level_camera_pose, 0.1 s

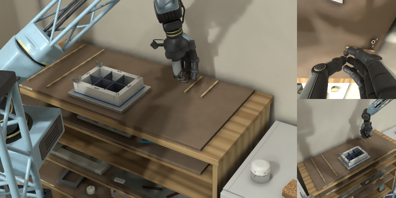R 79 916 1563, 20 98 5, 42 -13 90, 0, tips 0 -11 175, 30 10 178, 0 10 178, -30 0 176. Camera 1010, -3 54 84, 100 6 0
R520729641520598505542487590000t500500500i500500500m500500500r500500500

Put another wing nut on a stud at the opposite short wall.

R505726642522598500563486576000t500507497i500499500m500491496
